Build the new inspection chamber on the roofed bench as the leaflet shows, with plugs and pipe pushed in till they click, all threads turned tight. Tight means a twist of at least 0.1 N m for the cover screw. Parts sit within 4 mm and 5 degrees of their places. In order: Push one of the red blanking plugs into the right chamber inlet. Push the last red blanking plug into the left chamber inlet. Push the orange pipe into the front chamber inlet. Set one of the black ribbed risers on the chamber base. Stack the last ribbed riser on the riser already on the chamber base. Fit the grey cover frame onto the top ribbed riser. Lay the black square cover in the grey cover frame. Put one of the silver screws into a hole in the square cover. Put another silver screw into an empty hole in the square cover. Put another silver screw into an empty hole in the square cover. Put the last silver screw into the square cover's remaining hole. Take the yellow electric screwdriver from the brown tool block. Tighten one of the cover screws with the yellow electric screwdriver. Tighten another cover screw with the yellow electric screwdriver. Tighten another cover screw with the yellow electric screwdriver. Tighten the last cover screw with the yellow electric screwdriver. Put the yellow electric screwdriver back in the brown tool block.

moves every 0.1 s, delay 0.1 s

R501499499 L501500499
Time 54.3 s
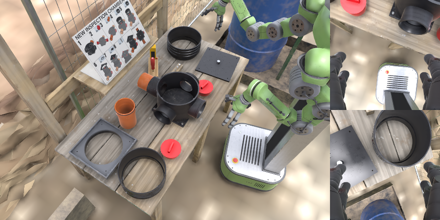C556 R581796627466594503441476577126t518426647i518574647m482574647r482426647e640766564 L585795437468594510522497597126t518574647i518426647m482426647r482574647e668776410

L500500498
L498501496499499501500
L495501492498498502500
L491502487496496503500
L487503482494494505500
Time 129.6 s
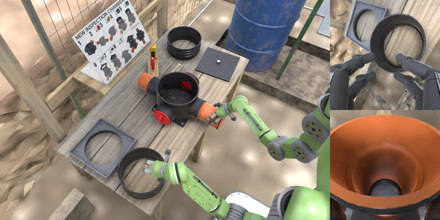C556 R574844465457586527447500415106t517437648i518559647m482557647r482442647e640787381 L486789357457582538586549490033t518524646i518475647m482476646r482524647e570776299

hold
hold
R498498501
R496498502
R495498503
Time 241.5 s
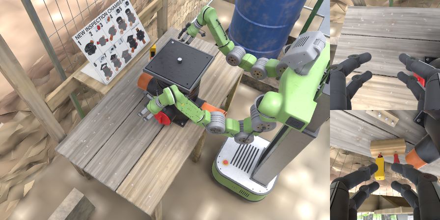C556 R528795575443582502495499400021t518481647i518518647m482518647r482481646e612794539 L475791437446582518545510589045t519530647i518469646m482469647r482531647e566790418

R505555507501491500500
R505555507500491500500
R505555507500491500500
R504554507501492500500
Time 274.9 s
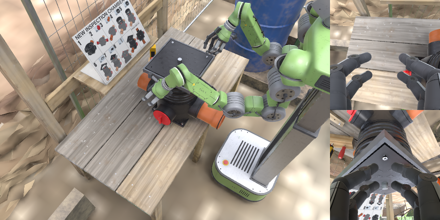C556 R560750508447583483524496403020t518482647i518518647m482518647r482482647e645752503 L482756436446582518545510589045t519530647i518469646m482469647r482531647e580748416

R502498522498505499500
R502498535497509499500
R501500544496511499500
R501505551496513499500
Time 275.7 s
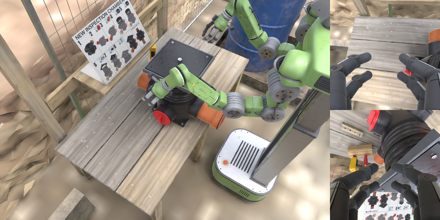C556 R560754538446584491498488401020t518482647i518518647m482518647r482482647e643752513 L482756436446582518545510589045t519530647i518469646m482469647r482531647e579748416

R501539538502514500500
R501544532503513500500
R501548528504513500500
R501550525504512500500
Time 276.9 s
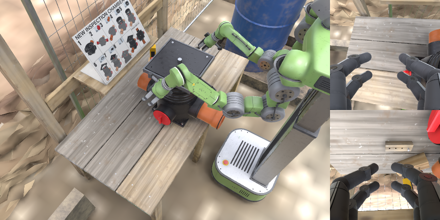C556 R560811576451583527449498414020t518482647i518518647m482518647r482482647e650775512 L482756436446582518545510589045t519530647i518469646m482469647r482531647e579748416

R500519508502504500500
R501510503502502500500
hold
hold
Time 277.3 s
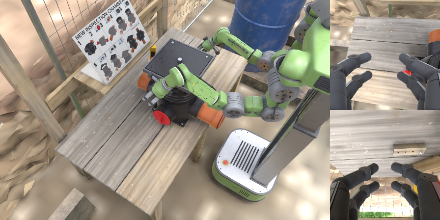C556 R560821580454582533443500418020t518482647i518518647m482518647r482482647e650777512 L482756436446582518545510589045t519530647i518469646m482469647r482531647e579748416

hold
hold
R500499500
hold
R500499500
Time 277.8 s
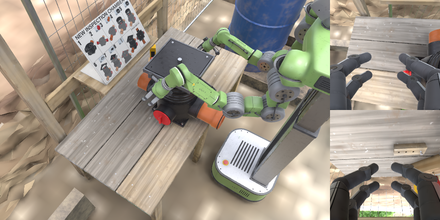C556 R560821580454582533443501418020t518482647i518518647m482518647r482482647e650777512 L482756436446582518545510589045t519530647i518469646m482469647r482531647e579748416

hold
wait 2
B501498504
B504493517
B508486536
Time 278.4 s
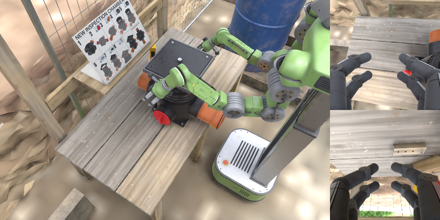C556 R559820580453582533443501418020t518482647i518518647m482518647r482482647e649777512 L482756435445582518545510589045t519530647i518469646m482469647r482531647e579748416

B512480552
B514476562
B515474565
B514476561
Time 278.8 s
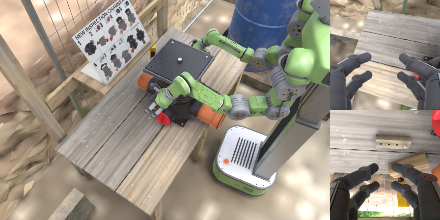C556 R539821572449582526456501410020t518482647i518518647m482518647r482482647e640777519 L486756417443582509530510595045t519530647i518469646m482469647r482531647e584748414

B512480551
B508486535
B504494517
hold
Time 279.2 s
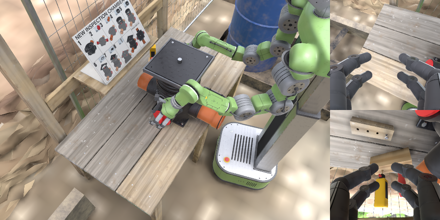C556 R523821564446582519469501405020t518482647i518518647m482518647r482482647e629777524 L490756404443582502518510598045t519530647i518469646m482469647r482531647e589748413

hold
hold
hold
hold
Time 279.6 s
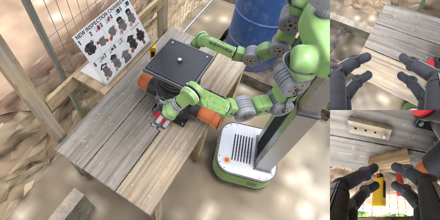C556 R523820563446582519469501405020t518482647i518518647m482518647r482482647e629777524 L491756402443582502518510598045t519530647i518469646m482469647r482531647e589748412

R499511502
R497522502
R494535503
R492542504
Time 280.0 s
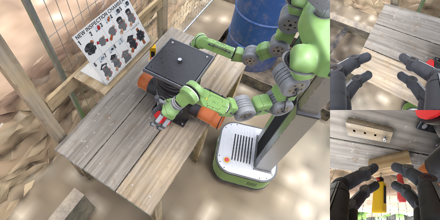C556 R522827564446582518469501405020t518482647i518518647m482518647r482482647e628777525 L491756403443582502518510598045t519530647i518469646m482469647r482531647e589748412

R493545504
R494542503
R495533502
R497522502
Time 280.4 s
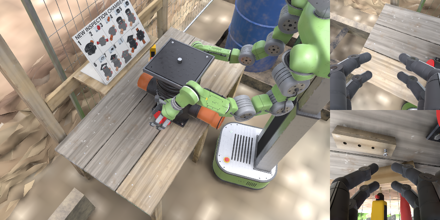C556 R518845566446582518469501405020t518482647i518518647m482518647r482482647e624778527 L490756403443582502518510598045t519530647i518469646m482469647r482531647e589748412

R499510501
hold
hold
hold
R497506500
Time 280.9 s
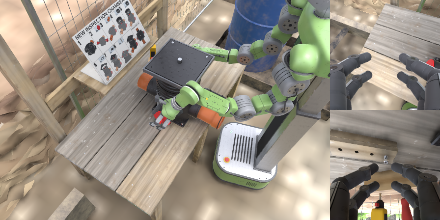C556 R518849566446582519469501405020t518482647i518518647m482518647r482482647e621778527 L491756403443582502518510598045t519530647i518469646m482469647r482531647e589748412

R493512501499501500500
R491514501
R492512501
R496507501
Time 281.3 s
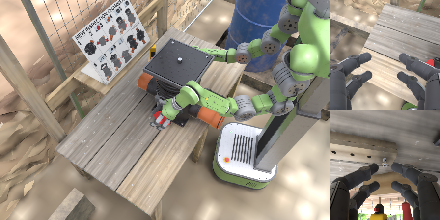C556 R515853566446582518468500405020t518482647i518518647m482518647r482482647e617776529 L491756403443582502518510598045t519530647i518469646m482469647r482531647e589748412

hold
hold
hold
Rt500503500i500497500m500497500r500503500
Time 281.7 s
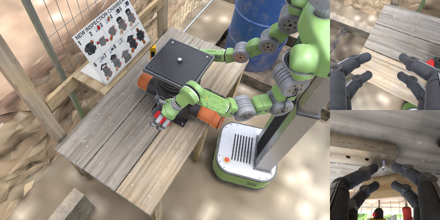C556 R514855566446582518468500405020t518482647i518518647m482518647r482482647e615775530 L491756403443582502518510598045t519530647i518469646m482469647r482531647e589748412

Rt500505500i500494500m500495500r500506500
hold
Rt500505500i500494500m500495500r500506500
Rt500501499i500497499m500498499r500503499
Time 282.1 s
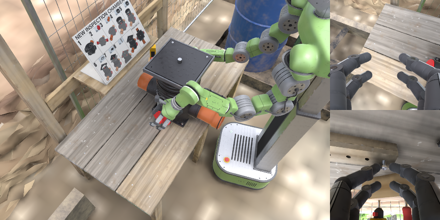C556 R514855566446582518468500405012t518486647i518514647m482515647r482486647e615775530 L490756403443582502518510598045t519530647i518469646m482469647r482531647e589748412

Rt500501499i500497499m500498499r500502499
Rt500502500r500502499
Rm500499500
hold
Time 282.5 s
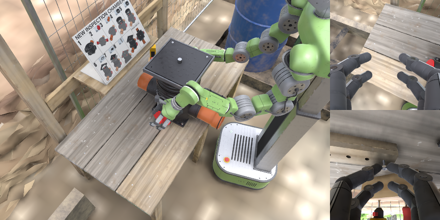C556 R514855566446582518468500405008t518487646i518512647m482512646r482489646e615775530 L491756403443582502518510598045t519530647i518469646m482469647r482531647e589748412

hold
hold
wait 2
R501494500
R501489500
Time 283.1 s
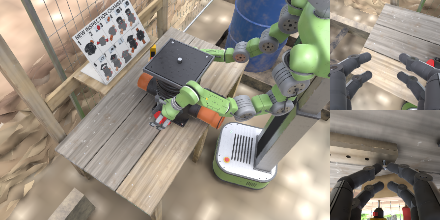C556 R514855566446582518468500405008t518488647i518512647m482511646r482490646e615775530 L491756403443582502518510598045t519530647i518469646m482469647r482531647e589748412

R501487500
R501489499
R500492500
R501497500
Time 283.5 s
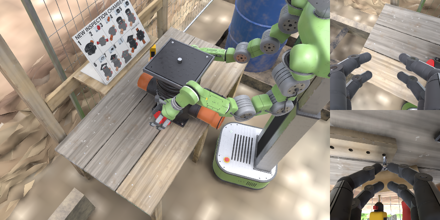C556 R514851566446582518468500405008t518488647i518512647m482511646r482490646e617775529 L491756403443582502518510598045t519530647i518469646m482469647r482531647e589748412

hold
hold
R504489499
R507477498500498501500
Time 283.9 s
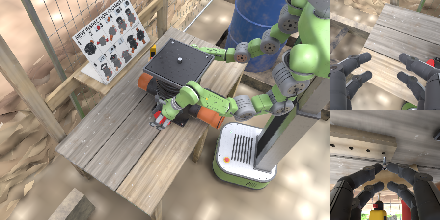C556 R514850566446582518468500405008t518488647i518512647m482511646r482490646e617775529 L490756403443582502518510598045t519530647i518469646m482469647r482531647e589748412

R509464496500496501500
R512456495500496500500
R513449495500495500500
R514446495500494499500
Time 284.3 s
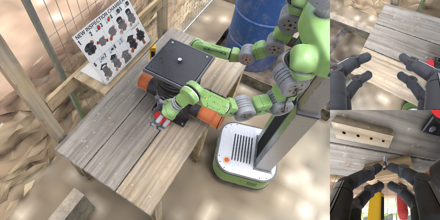C556 R518834565445582516472500404008t518488647i518512647m482511646r482490646e623777527 L491756403443582502518510598045t519530647i518469646m482469647r482531647e589748412

R514444494500494499500
R514444494500495500500
R514444494500495500500
R514444495500494499500
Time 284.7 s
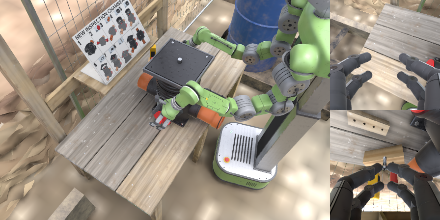C556 R523811562444582512480501402008t518488647i518512647m482511646r482490646e628775525 L491756403443582502518510598045t519530647i518469646m482469647r482531647e589748412

R514444495500494499500
R515444494500494500500
R515444494500494500500
R514443494500494499500
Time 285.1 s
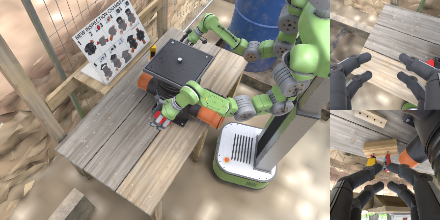C556 R529788559443582508488501401008t518488647i518512647m482511646r482490646e629770526 L491756403443582502518510598045t519530647i518469646m482469647r482531647e589748412

R513443493500494499500
R511443491500494499500
R507445486500494499500e483476506
R501446481500493500500
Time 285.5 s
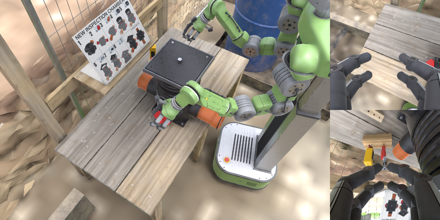C556 R534765556443582504496502400008t518488647i518512647m482511646r482490646e626762528 L491756403443582502518510598045t519530647i518469646m482469647r482531647e589748412

R492451474500492500500
R484458467500492499500
R475468461500492499500
R470477459500492500500
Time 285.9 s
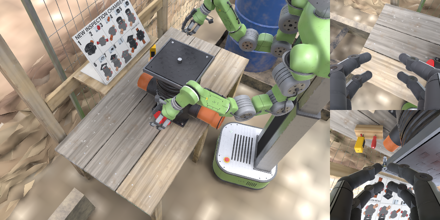C556 R530747544444583498507503400008t518488647i518512647m482511646r482490646e618751528 L491756403443582502518510598045t519530647i518469646m482469647r482531647e589748412

R466487457500493500500
R464493458500494501500
R462497458500494501500
R462499459500494501500
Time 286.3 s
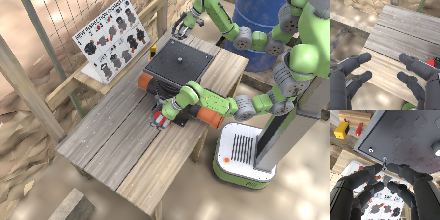C556 R515742527445583493517503401008t518488647i518512647m482511646r482490646e607743523 L490756403443582502518510598045t519530647i518469646m482469647r482531647e589748412

R462500459500495501500
R462500459500495501500
R462499458500494501500
R463499459500494501500
